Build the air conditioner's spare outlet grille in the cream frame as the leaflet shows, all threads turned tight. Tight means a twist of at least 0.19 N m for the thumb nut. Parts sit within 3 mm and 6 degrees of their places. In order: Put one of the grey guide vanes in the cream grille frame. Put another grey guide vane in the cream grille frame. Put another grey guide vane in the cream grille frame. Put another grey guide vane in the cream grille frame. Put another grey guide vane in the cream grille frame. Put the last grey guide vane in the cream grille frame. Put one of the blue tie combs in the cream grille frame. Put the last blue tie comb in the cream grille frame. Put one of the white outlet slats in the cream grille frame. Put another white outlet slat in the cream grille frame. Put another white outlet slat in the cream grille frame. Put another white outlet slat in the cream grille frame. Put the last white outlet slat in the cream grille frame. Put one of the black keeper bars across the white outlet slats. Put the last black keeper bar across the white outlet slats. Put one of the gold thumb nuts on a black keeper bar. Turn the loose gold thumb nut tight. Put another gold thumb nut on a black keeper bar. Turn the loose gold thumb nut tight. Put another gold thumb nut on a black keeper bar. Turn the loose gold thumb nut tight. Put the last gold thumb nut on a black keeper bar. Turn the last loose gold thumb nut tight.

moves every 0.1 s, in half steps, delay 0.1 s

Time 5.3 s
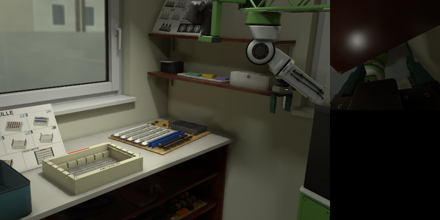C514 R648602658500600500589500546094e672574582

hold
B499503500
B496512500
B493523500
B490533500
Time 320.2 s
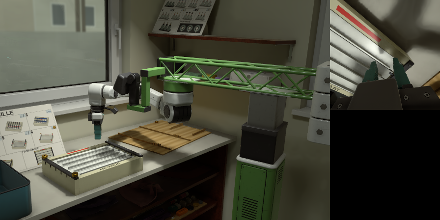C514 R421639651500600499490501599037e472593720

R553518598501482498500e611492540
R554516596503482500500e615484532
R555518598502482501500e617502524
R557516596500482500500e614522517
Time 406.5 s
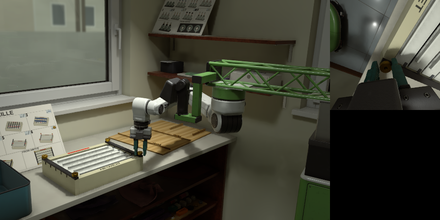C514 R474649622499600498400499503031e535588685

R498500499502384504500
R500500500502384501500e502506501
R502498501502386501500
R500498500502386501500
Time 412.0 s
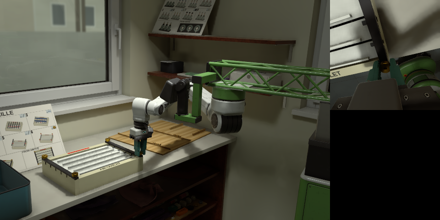C514 R474649622498600499576502565024e534580683

R501500498498544499500
R500500500497542500500
R500500500497540500500
R502502501498532499500
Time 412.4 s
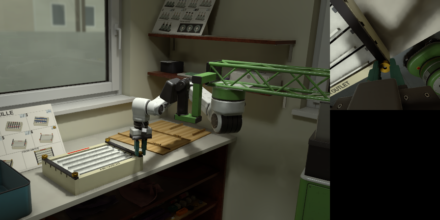C514 R474649622498600499594502535024e534579683

R502502501500522500500
R502502501500516500500
R500502500500516500500
R500502500500516500500
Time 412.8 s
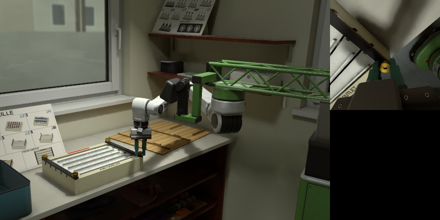C514 R474649622499600499598502518024e534579683

R502502501500514500500e501490498
R502502501500514500500
R502502501500514500500
R502502501500514500500
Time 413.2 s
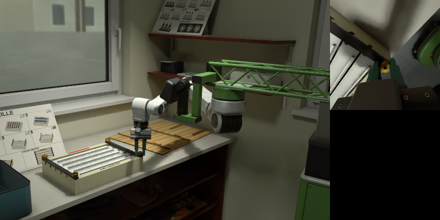C514 R474649622499600499600501507023e534578683

R502502501500514500500
R502502501500516500500
R502502501500516500500
R503502500500516500500
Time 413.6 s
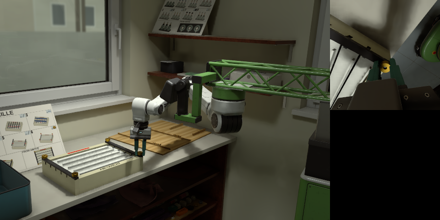C514 R474649622498600499600501496023e534577683

R503502500500514500500
R503502500500514500500
R503502500500514500500
R503502500500516500500
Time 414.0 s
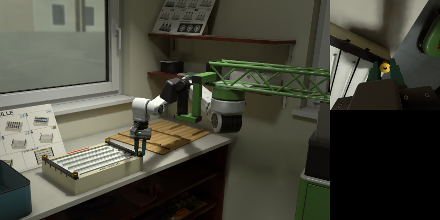C514 R474649622498600499599502486024e534577683

R503502500498514499500
R503502500498508499500
R503502500500504500500
hold
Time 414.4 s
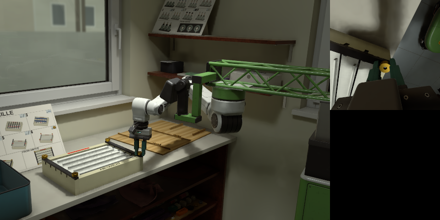C514 R474649622498600499597501477023e534577683

hold
R500500500
hold
hold
hold
R500500500500500500510
R500500500500500500508
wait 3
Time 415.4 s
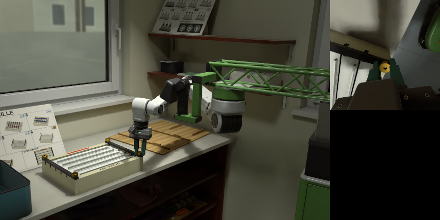C514 R474649622498600499597501476024e534577683

hold
R501500498500498500500
R501500498500468500500
R503500500502432501500
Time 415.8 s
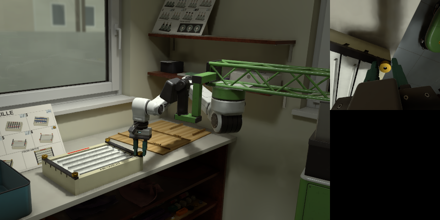C514 R474649622498600499598501479031e534577683

R502502501500412503500e503512502
R500502500502406501500
R498500499502406501500
R500500497500408500500
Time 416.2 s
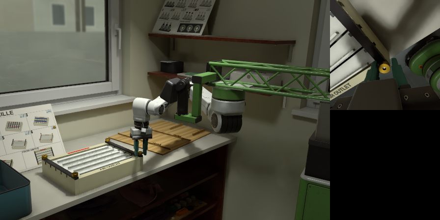C514 R474649622498600499591502541031e535579684

R500500500500436500500
R500500500
hold
R500500500500500500483
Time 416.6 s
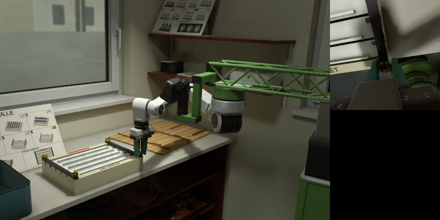C514 R474650622498600499570502571031e535582684

hold
hold
hold
hold
hold
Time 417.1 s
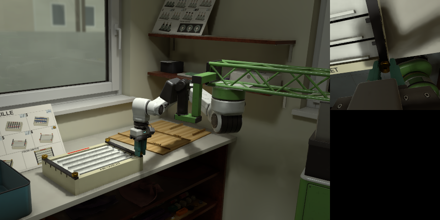C514 R474650622498600499570502571024e535582684

hold
R500498500500514500500e501488498
R500498500500532500500
R500498500500542500500
R500500500498544499500
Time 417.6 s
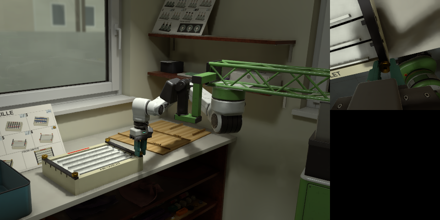C514 R474650622498600499579502561024e535580684

R501500498498536499500
R500500500500494500500
hold
hold
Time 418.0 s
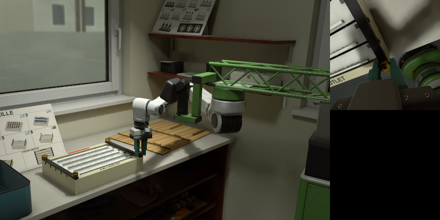C514 R474650622498600498584503554024e535581684

hold
hold
R499500502503500500512
hold
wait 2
